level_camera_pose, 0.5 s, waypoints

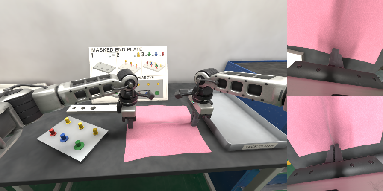R 216 382 395, 0 100 0, -6 0 100, 3. L -54 382 380, 0 100 1, 6 1 -100, 0. Base. Camera 1216, 0 53 85, 100 0 0
R554595349500600500494500600003 L486595345500600501506501400000 B500500500

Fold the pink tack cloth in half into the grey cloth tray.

R554596349500600500494500600003 L486594345500600500505500400040
